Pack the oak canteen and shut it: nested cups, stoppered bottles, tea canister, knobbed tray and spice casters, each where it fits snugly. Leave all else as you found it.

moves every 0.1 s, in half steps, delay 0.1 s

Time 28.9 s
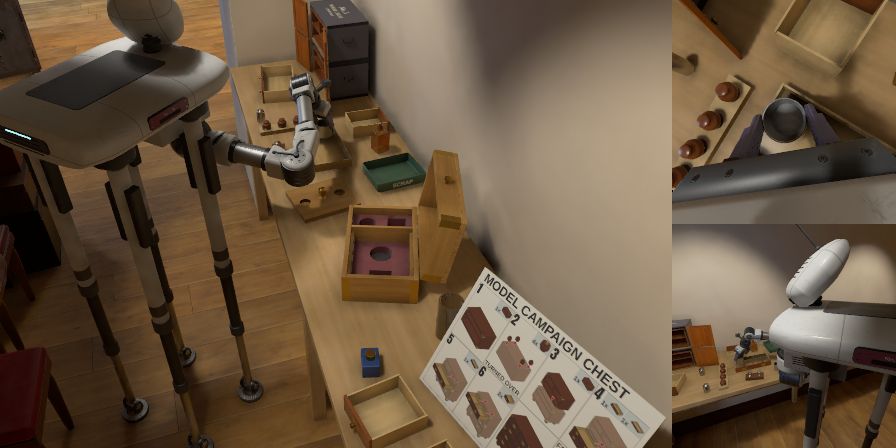C538 R477760728527586543585500447057e461733615

R455414473500502500500
R437428461
R426448452500502500500
R424466451500502500500
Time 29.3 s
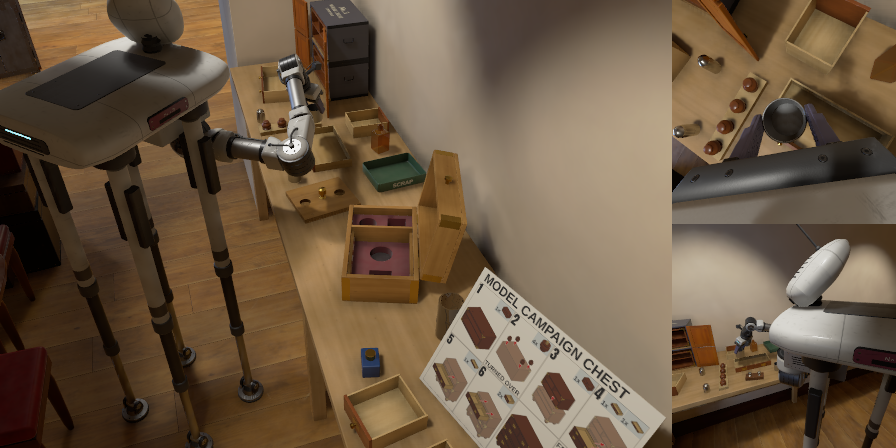C538 R468742722528586543584500446057e460723612

R437478460500502500500
R455486473500502500500
R477494486
hold
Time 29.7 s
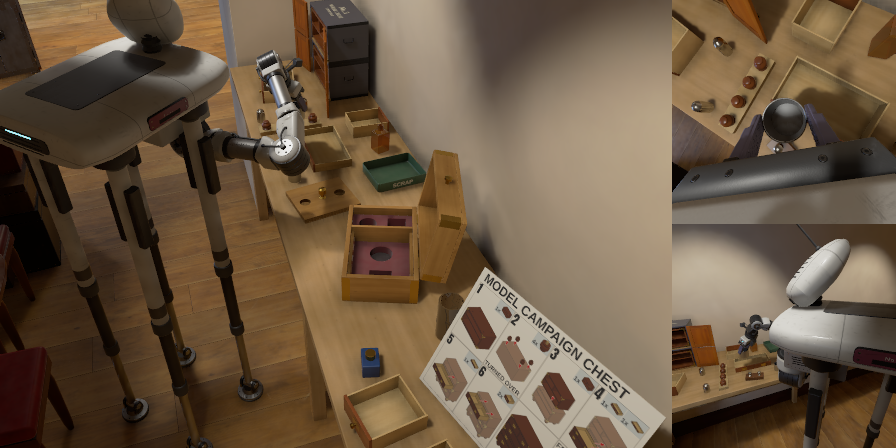C538 R455737714529586543583499445057e457719606

hold
R500500500
hold
B496496495
B490488487
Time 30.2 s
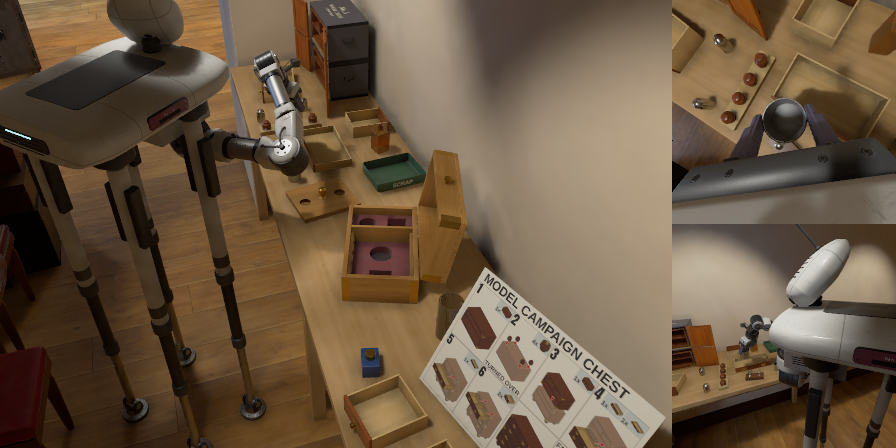C538 R454737713529586543583500445057e457719606

B483480478
B477473470
B472468464
B468464460
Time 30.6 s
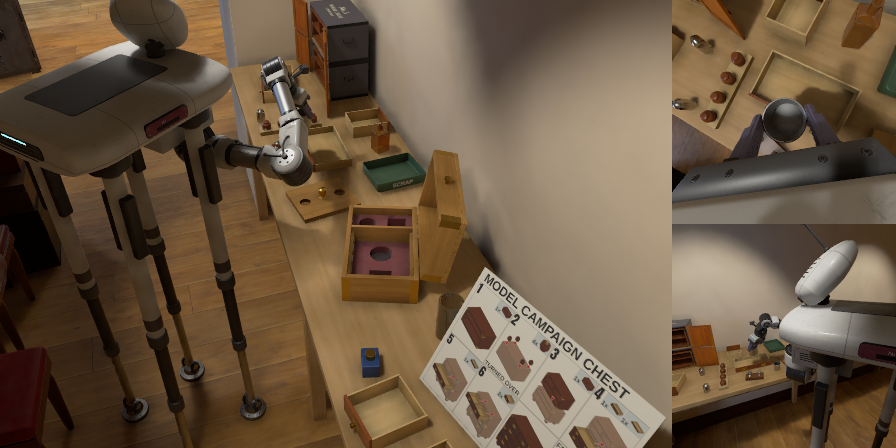C538 R463737697531586541580499440057e460719590

B467463458
B468464459
B470467462
B474471467
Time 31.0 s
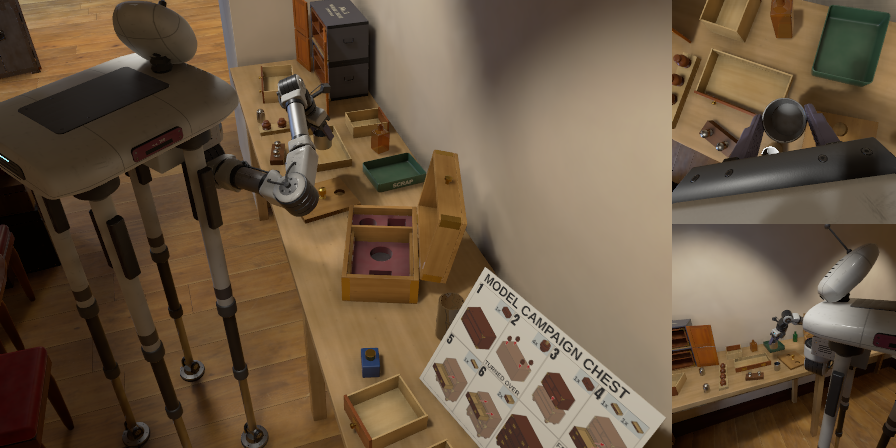C538 R481737662536586537572500431057e464719556

B480477474
B487484482
B494492491
B497496495
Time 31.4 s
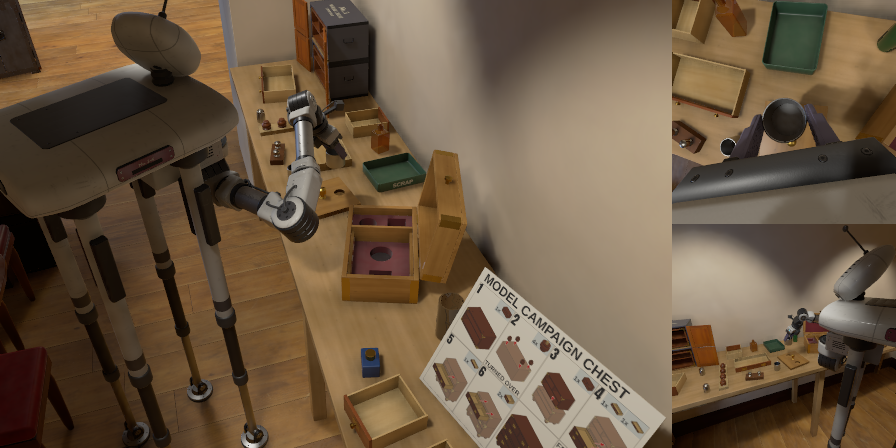C538 R490737638539586534566500425057e465719534

B496492493
B493484485
B489476477
B486470471
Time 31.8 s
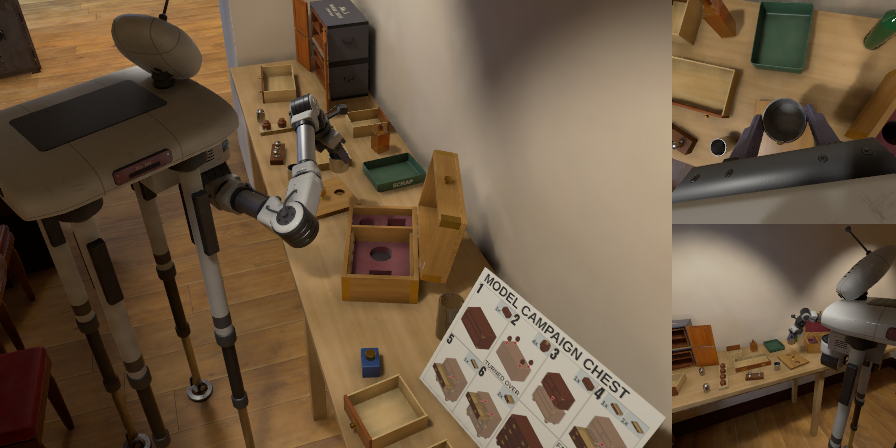C538 R493737631540586532564499423057e465719527

B483465468
B481463465
B481461463
B481462462
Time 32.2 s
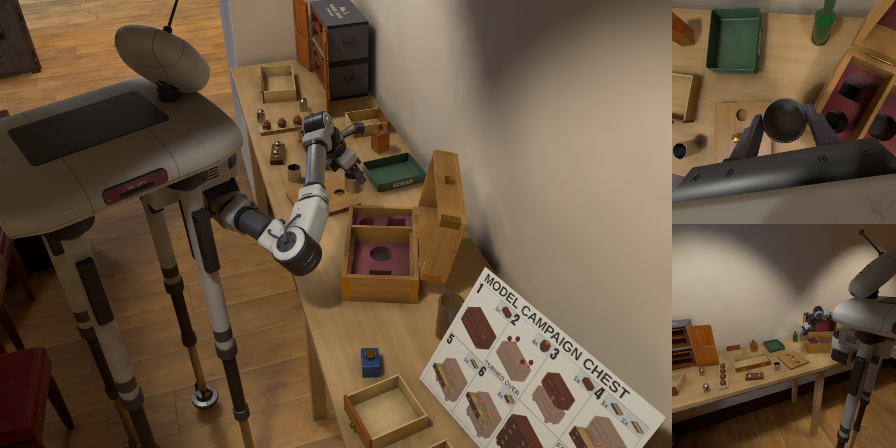C538 R505737602543586529557500418057e467719502

B482464464
B484467468
B486472473
B489478479
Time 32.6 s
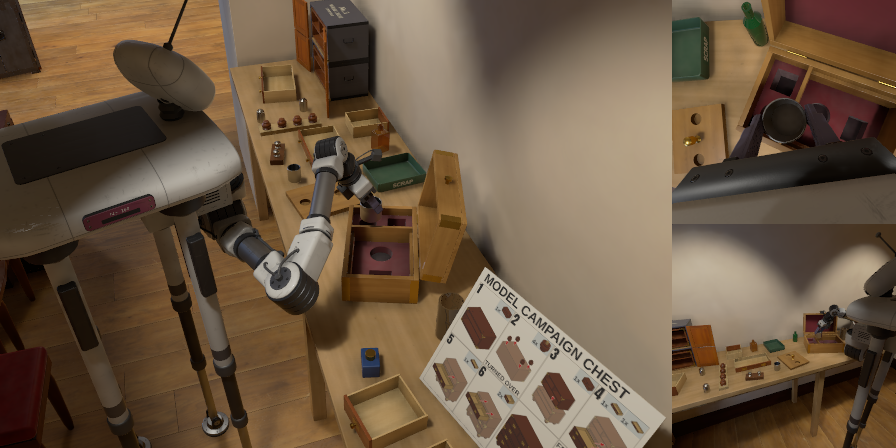C538 R514737569545586524548500412057e466719474

B493485486
R499498502 B497493493
hold
hold
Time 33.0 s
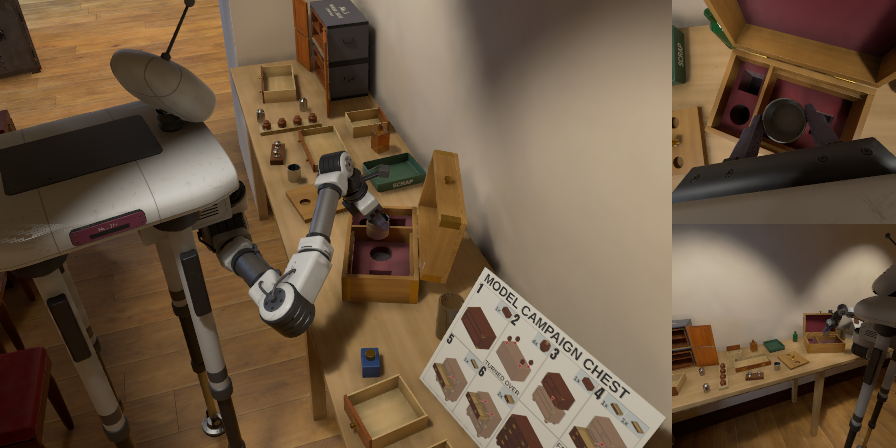C538 R517737554546586522543500410057e464719461

hold
hold
R499518502
R499540504500498500500
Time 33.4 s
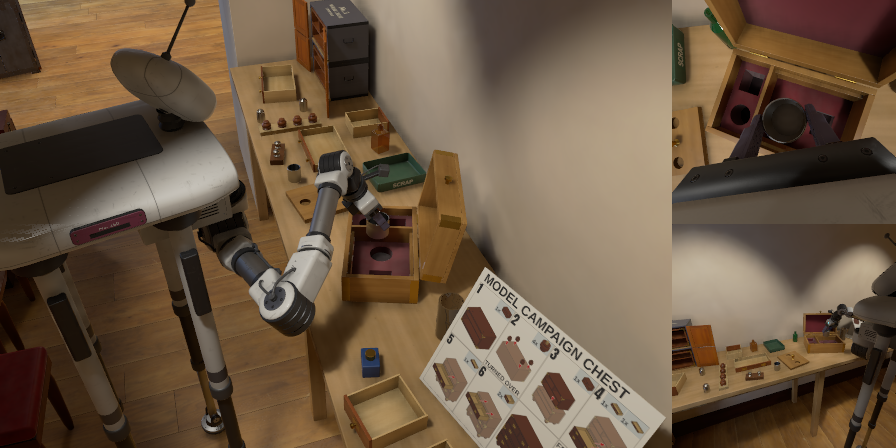C538 R517737555546586522543500410057e465719462

R500560506
R500568508500498500500
R498558507500498500500
R499542502
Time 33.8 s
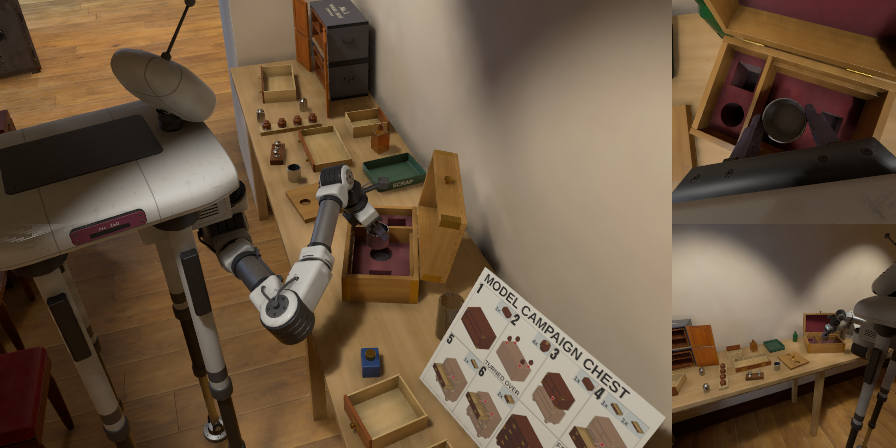C538 R517749556546586522544499410057e464725461

R498522501
hold
hold
hold
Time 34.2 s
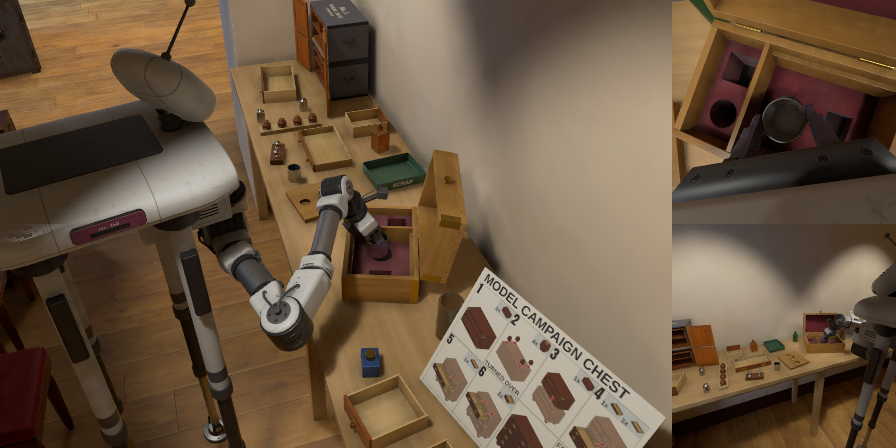C538 R517754557546586523545499411057e464729460

hold
R502500501
R507502502
R509502504
R507502504
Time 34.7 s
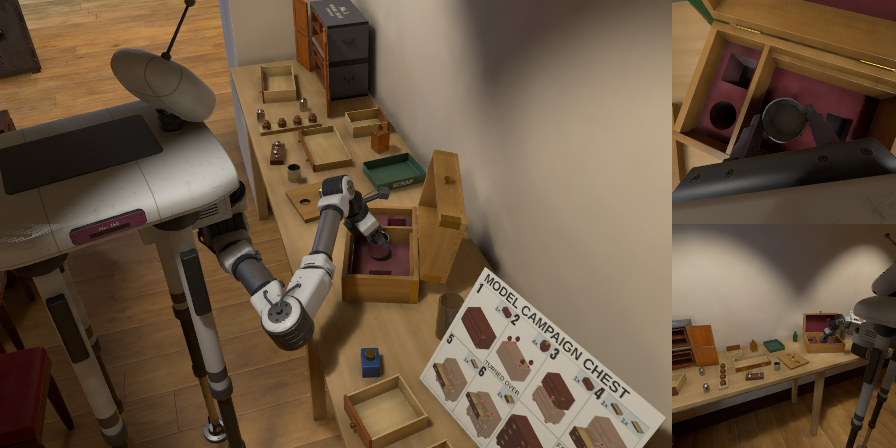C538 R518755557546586523545499411057e464729461

R507504504
R507506504
R507506504501500502500
R505506503
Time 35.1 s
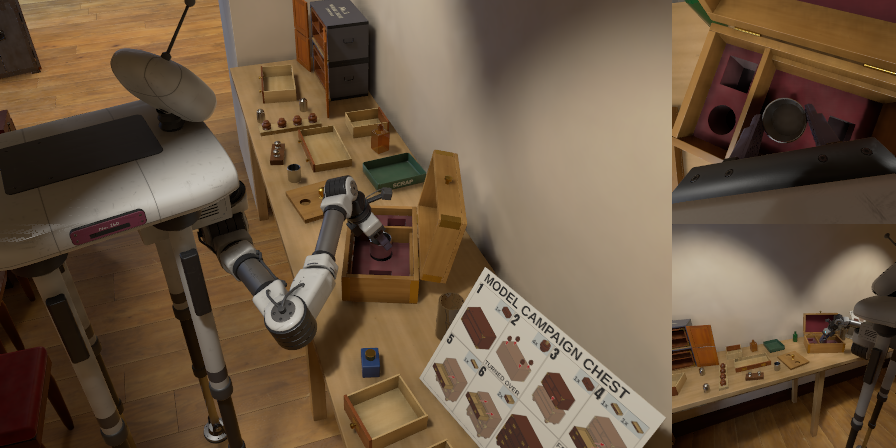C538 R519756558546586523545500411057e466729462

R502508501
R500510500
R498512499
R498510499
